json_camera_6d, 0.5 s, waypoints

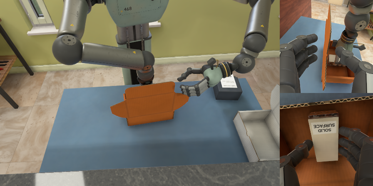R 42 54 994, 8 63 77, 99 -15 2, 50, tips 0 -36 145, 23 32 147, 0 32 147, -23 32 147. L 175 -37 764, -92 32 21, -15 -80 58, 34, tips 0 27 145, 23 -25 147, 0 -25 146, -23 -25 147. Base. Camera 858, -6 -64 -77
{"right": {"position": [0.042, 0.054, 0.994], "rotation": [-0.129, -0.764, 0.632, 0.988, -0.151, 0.019], "gripper": 0.050, "thumb": [0.000, -0.036, 0.145], "index": [0.023, 0.032, 0.147], "middle": [0.000, 0.032, 0.147], "ring": [-0.023, 0.032, 0.147]}, "left": {"position": [0.175, -0.037, 0.764], "rotation": [-0.352, -0.509, -0.786, -0.148, -0.798, 0.584], "gripper": 0.034, "thumb": [0.000, 0.027, 0.145], "index": [0.023, -0.025, 0.147], "middle": [0.000, -0.025, 0.146], "ring": [-0.023, -0.025, 0.147]}, "base": [0.000, 0.000, 0.000]}

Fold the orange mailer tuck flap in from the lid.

{"right": {"position": [0.042, 0.053, 0.994], "rotation": [-0.129, -0.764, 0.632, 0.988, -0.151, 0.019], "gripper": 0.063, "thumb": [0.000, -0.042, 0.145], "index": [0.023, 0.039, 0.147], "middle": [0.000, 0.039, 0.147], "ring": [-0.023, 0.040, 0.147]}, "left": {"position": [0.175, -0.037, 0.764], "rotation": [-0.353, -0.509, -0.785, -0.148, -0.798, 0.584], "gripper": 0.034, "thumb": [0.000, 0.027, 0.145], "index": [0.023, -0.025, 0.147], "middle": [0.000, -0.025, 0.146], "ring": [-0.023, -0.025, 0.147]}, "base": [0.000, 0.000, 0.000]}
